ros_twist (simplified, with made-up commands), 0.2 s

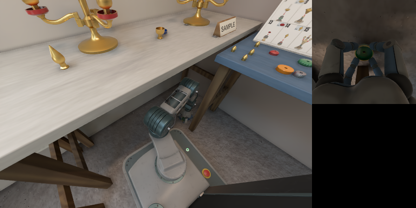R 335 -425 45, 0 0 -100, -61 -79 0, 49, tips 0 -34 157, 34 0 157, 0 34 157, -34 0 158. Base. Head -33 51. Camera 4 122 979, 53 -34 -77, -54 -84 0

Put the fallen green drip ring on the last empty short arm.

twist: {linear: {x: 0.053, y: 0.073, z: 0.004}, angular: {x: 0.00, y: 0.00, z: 0.13}}
gripper: {position: 0.034}
thumb: {thumb_x: 0.000, thumb_y: 0.000, thumb_z: 0.000}
index: {index_x: 0.000, index_y: 0.000, index_z: 0.000}
middle: {middle_x: 0.000, middle_y: 0.000, middle_z: 0.000}
ring: {ring_x: 0.000, ring_y: 0.000, ring_z: 0.000}
cmd_vel: {linear: {x: 0.000, y: 0.000}, angular: {z: 0.00}}
head: {pan: 0.00, tilt: 0.00}
